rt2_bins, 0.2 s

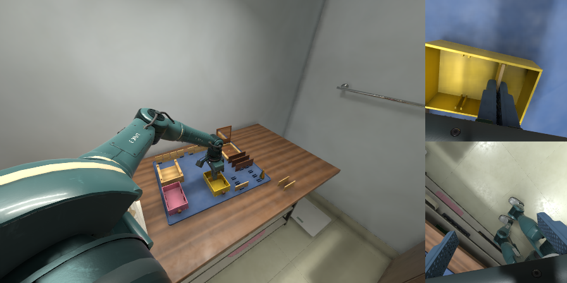R 370 -278 420, -1 -1 -100, -76 -65 1, 110. L 521 403 39, 0 0 -100, 40 91 0, 3. Base. Head 40 34. Camera 97 57 623, 63 53 -56, 64 -77 0

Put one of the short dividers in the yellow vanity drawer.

0 128 128 128 128 128 128 0 128 128 127 128 128 128 255 128 128 128 128 128
